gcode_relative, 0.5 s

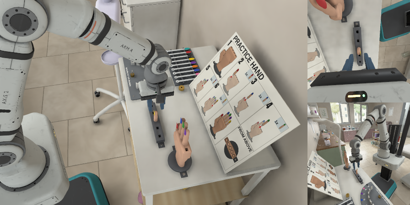R 540 -9 110, 0 -1 -100, -97 25 0, 32. Camera 286 -492 817, 28 56 -78, 90 -44 1

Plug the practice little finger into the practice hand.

G91 G1 X0.4 Y0.4 Z-10.6
